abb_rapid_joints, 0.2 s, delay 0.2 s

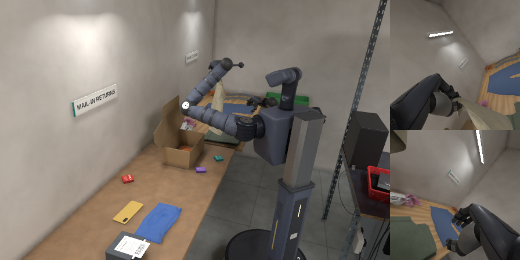R joints 42 24 -35 135 0 -97 41, 540 -128 1085, 57 0 -82, 82 0 57, 39, tips 15 20 124, 21 74 126, 4 74 126, -13 75 122, -28 76 109. L joints 97 40 -39 116 55 -99 46, 519 162 1345, 56 -10 -82, -81 14 -57, 0, tips 16 -36 126, 22 -49 125, 5 -49 126, -12 -47 122, -28 -88 110. Torso joints 674. Base. Camera -1015 977 1742, 83 -37 -41, -39 -92 3
T_ROB_R: MoveAbsJ [42.2,23.6,-34.7,134.6,0.3,-97.4,41.1], vmax, fine, tool0;
T_ROB_R: g_MoveTo 39.3;
T_ROB_R: Set_thumb [14.8,19.8,124.1];
T_ROB_R: Set_index [21.3,73.9,125.6];
T_ROB_R: Set_middle [3.8,74.3,125.6];
T_ROB_R: Set_ring [-12.8,74.7,121.5];
T_ROB_R: Set_little [-27.7,76.4,109.0];
T_ROB_L: MoveAbsJ [97.1,39.8,-39.4,115.9,54.6,-98.7,46.5], vmax, fine, tool0;
T_ROB_L: g_MoveTo 0.0;
T_ROB_L: Set_thumb [16.0,-36.1,125.6];
T_ROB_L: Set_index [21.7,-49.0,125.2];
T_ROB_L: Set_middle [4.9,-48.7,125.6];
T_ROB_L: Set_ring [-12.4,-46.9,121.5];
T_ROB_L: Set_little [-28.0,-88.3,109.6];
Set_torso [674.0];
Set_base [0.0,0.0,0.0];

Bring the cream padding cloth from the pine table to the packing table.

T_ROB_R: MoveAbsJ [42.2,23.6,-34.7,134.6,0.2,-97.3,41.2], vmax, fine, tool0;
T_ROB_R: Set_thumb [14.9,19.8,124.1];
T_ROB_R: Set_index [21.2,73.1,125.5];
T_ROB_R: Set_middle [3.9,73.4,125.5];
T_ROB_R: Set_ring [-12.7,73.9,121.5];
T_ROB_R: Set_little [-27.6,76.4,109.0];
T_ROB_L: MoveAbsJ [97.1,39.8,-39.4,116.0,54.6,-98.7,46.5], vmax, fine, tool0;
T_ROB_L: Set_thumb [19.2,-71.5,108.9];
T_ROB_L: Set_index [19.0,-30.5,116.4];
T_ROB_L: Set_middle [5.0,-39.5,120.6];
T_ROB_L: Set_ring [-12.5,-47.3,121.7];
T_ROB_L: Set_little [-27.8,-89.2,109.6];
Set_base [0.0,0.0,14.6];
